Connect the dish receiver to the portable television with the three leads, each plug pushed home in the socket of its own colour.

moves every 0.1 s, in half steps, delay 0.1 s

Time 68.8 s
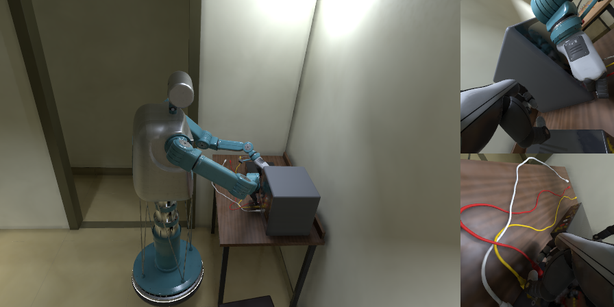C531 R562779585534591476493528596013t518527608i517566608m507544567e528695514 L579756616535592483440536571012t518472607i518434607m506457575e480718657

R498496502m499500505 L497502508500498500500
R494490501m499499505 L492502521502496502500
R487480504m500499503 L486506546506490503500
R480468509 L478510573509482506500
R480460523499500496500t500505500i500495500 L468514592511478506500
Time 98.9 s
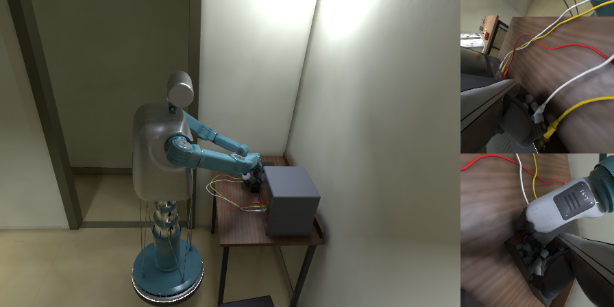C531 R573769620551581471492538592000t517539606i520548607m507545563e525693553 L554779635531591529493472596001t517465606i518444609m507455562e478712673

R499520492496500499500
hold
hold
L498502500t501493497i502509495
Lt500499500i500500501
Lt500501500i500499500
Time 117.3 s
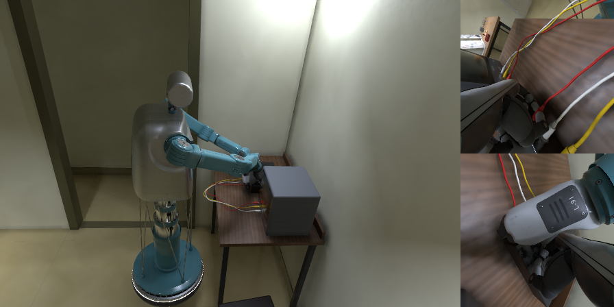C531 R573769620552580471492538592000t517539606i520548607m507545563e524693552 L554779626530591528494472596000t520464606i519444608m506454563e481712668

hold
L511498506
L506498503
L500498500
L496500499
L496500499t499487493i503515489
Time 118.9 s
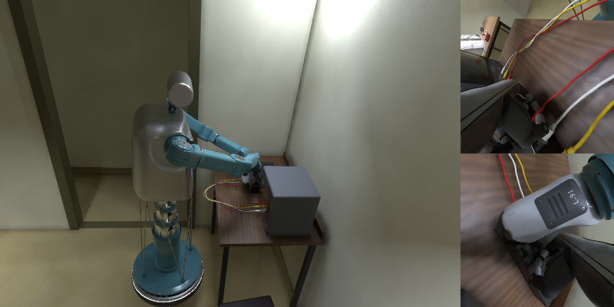C531 R573769620552581471492538592000t517539606i520548607m507545563e525693552 L553779626531591528493472596004t518467606i519441609m506454563e480712670

Lt499504500m500500506
Lt499501500m500500506
L502500500m500501505
L498494500m500501504
L492486499m500501503
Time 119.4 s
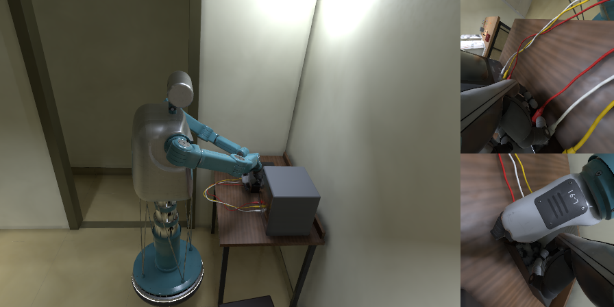C531 R573769620552581471492538592000t517539606i520548607m507545563e525693552 L553779626531591528493472596012t518472606i518434608m506456572e480712670

R499518494 L483472495
R499514494 L473462491t499503500i499497500
R499500496 L462458498t499508501i499492500
R499484496498500500500t503515492 L448460506t499511502i498487502
R495464493t501506499i500498499m500500502 L437462516t497512507i498488506
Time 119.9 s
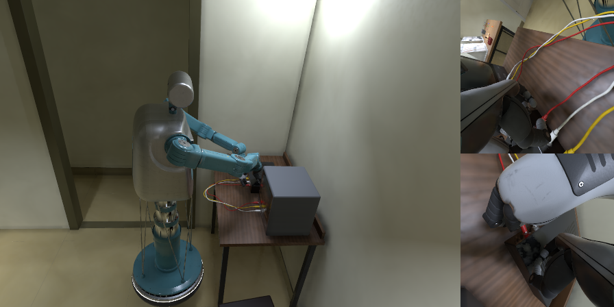C531 R573769619551581471492539592000t517540606i520549607m507545563e525693552 L546770625531591528493472596020t517478607i517429608m506457574e477712676

R486448488502500498500t499488507i497518507m500499506 L428464520t498510507i499492506e458488558
R470446475t498473509i496528508m500499510 L427466522i499495505
R458448461t498474507i496531507 L434470521t500504502
R451450453t498483502i498519502m499500506 L451478516t500501501i500498501
R451452453t499491500 L468486511
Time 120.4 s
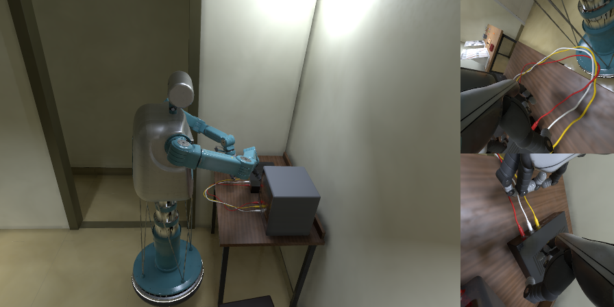C531 R566755613552580472492538592030t515516615i515579616m507543573e531687540 L528761631531591528493472596039t515490614i515417616m506457574e466709690

R463466465t499495500m500500501 L485494506
R479480478
R489492490t501499500
hold
R500500500
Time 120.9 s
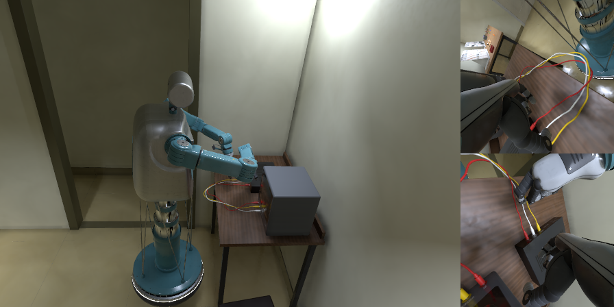C531 R559749607552580472492538592039t514510615i515583616m506543574e533683529 L525759632531591528493473596038t515490615i515416616m506457574e463708693

hold
hold
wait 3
L498500500
hold
hold
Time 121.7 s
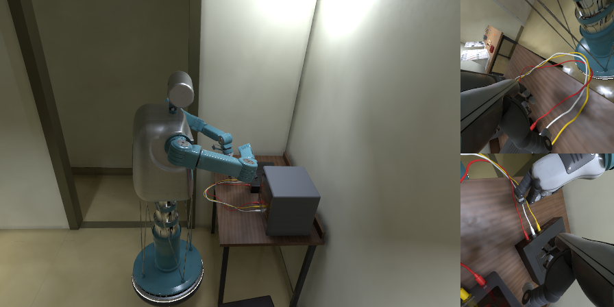C531 R559749607552580471492538592039t515510615i515583616m506543574e533683529 L525759632531591528493472596038t515490615i515416616m506457574e463708693

hold
hold
hold
hold
hold
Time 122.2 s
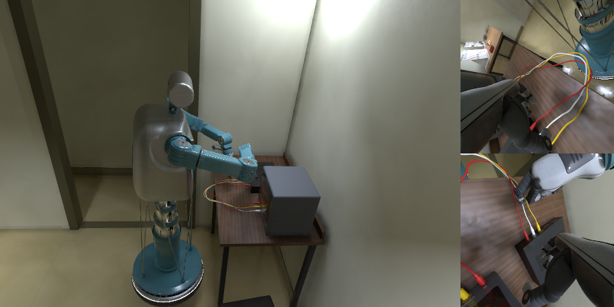C531 R559749607552581471492538592039t515510615i515583616m506543574e533683529 L525759632531591528493472596038t515490615i515416616m506457574e463708693

hold
hold
hold
hold
hold
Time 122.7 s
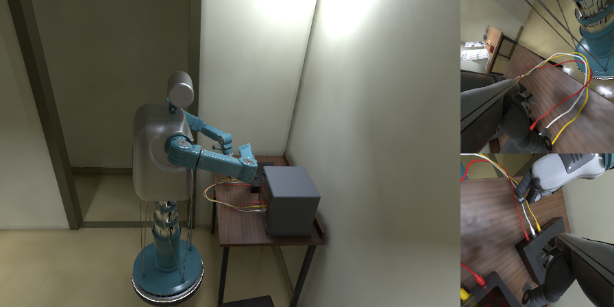C531 R559749607552581471492538592039t515510615i515583616m506543574e533683529 L525759632531591528493472596038t515490615i515416616m506457574e463708693

done
